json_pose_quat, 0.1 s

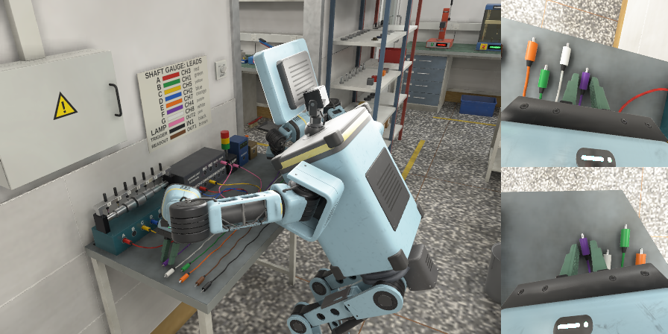R 451 -377 17, 11 -49 -86, -97 -24 1, 22. L 465 431 16, 0 50 -86, 100 -1 0, 22. Base. Camera -297 1140 829, 47 -77 -44, -86 -51 -3
{"right": {"position": [0.451, -0.377, 0.017], "rotation": [0.164, 0.760, -0.596, 0.202], "gripper": 0.022}, "left": {"position": [0.465, 0.431, 0.016], "rotation": [0.185, -0.686, -0.680, -0.183], "gripper": 0.022}, "base": [0.000, 0.000, 0.000]}

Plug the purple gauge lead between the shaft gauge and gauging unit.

{"right": {"gripper": 0.000}, "left": {"position": [0.465, 0.431, 0.017], "gripper": 0.000}}
